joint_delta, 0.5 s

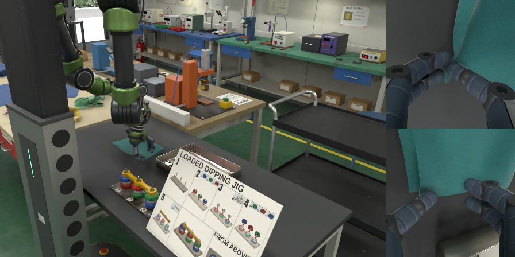R joints -42 -5 82 10 -89 41, 349 -2 26, 41 0 -91, 91 1 41, 31, tips 0 -24 145, 12 23 147, -12 23 147. L joints -1 8 66 3 -106 5, 459 208 28, 16 1 -99, -99 -5 -16, 0, tips 0 4 144, 12 -8 147, -12 -13 145. Torso joints 790. Base. Camera -624 -1131 814, 69 60 -41, 66 -75 2

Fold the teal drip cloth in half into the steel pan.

R492498501503503507506t500495501i500499500m500500500 Lt500496498i500507497m500501499 B500500500
